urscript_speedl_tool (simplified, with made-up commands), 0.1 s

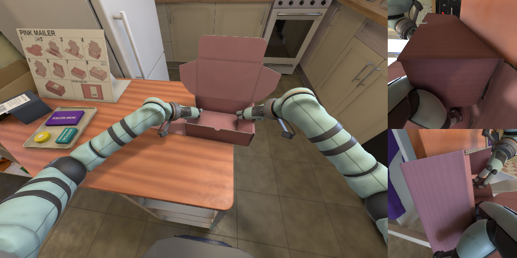R 202 429 389, 20 83 53, -97 8 23, 47, tips 13 16 105, 17 79 106, 4 72 105. L -7 440 426, 22 73 65, -97 21 9, 0, tips 9 -34 103, 18 -42 105, 2 -44 104. Base. Head 9 38. Camera 1264, -3 78 62, 100 4 0

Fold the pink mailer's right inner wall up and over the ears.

right: speedl(in_tool([-0.003, -0.008, 0.019, 0.03, -0.07, -0.03]), a=5)
right: rq_move(114)
right: set_thumb([0.001, 0.011, 0.000])
right: set_index([0.000, 0.009, -0.001])
right: set_middle([0.000, 0.000, 0.000])
left: speedl(in_tool([0.000, 0.000, 0.000, 0.00, 0.00, 0.00]), a=5)
left: rq_move(255)
left: set_thumb([0.000, 0.000, 0.000])
left: set_index([0.000, 0.000, 0.000])
left: set_middle([0.000, 0.000, 0.000])
set_base([0.000, 0.000, 0.00])
set_head([0.00, 0.00])
